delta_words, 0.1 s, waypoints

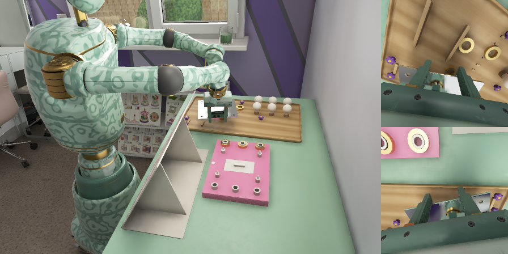R 73 614 1007, 0 100 5, -100 -1 4, 53. L 80 614 1197, 0 100 -7, 100 0 -3, 54. Base. Camera 700, -4 54 84, 100 7 0

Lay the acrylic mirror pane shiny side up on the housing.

R left 1 up 1 away 8 tipaway 2 close 1 L up 1 near 11 tipnear 1 ccw 1 close 1 B520446464
